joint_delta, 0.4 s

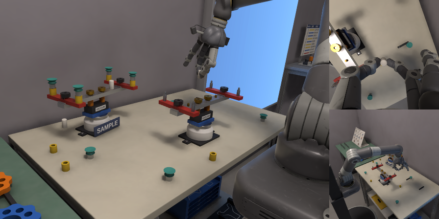R joints 82 35 71 91 -45 83 -4, 565 -242 208, 17 18 -97, 86 -51 6, 11, tips 0 -19 175, 30 99 175, 0 15 177, -30 94 176. Torso joints 680. Base. Camera -74 634 428, 64 -68 -34, -71 -70 6

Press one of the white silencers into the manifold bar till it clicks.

R644455619582524560309489t500521491i500500500m500468482r500500500 B500500500
